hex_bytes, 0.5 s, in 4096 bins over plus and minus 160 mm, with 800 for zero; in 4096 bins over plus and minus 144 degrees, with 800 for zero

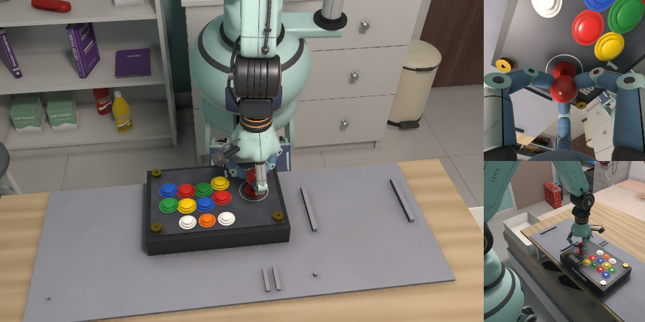R 30 709 670, 0 100 0, -21 1 98, 29, tips 0 -23 132, 19 12 132, -20 11 132. Base. Camera 1583, 0 70 71, 100 -1 0

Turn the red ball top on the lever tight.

7FF7FF8057FF8046BAB0D80078E80F87A83F81078684380F800800800
